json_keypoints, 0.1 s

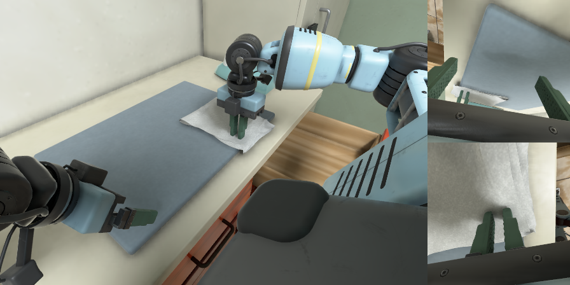R 424 -497 926, -1 2 -100, -100 0 1, 14. L 435 -153 982, 13 -55 -83, 98 22 1, 110. Head -52 40. Camera 173 -67 1301, 47 -61 -64, -79 -61 0
{"right": {"points": [425.3, -500.1, 1046.3, 441.0, -497.3, 926.2, 407.4, -497.2, 926.5]}, "left": {"points": [420.0, -86.7, 1080.8, 498.5, -138.7, 982.0, 371.7, -166.6, 981.3]}, "head": [-0.912, 0.693]}

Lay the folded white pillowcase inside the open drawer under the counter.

{"right": {"points": [424.6, -499.7, 1045.7, 440.1, -496.9, 925.6, 406.6, -496.8, 925.9]}, "left": {"points": [420.1, -86.8, 1080.8, 498.6, -138.7, 982.0, 371.7, -166.7, 981.3]}}
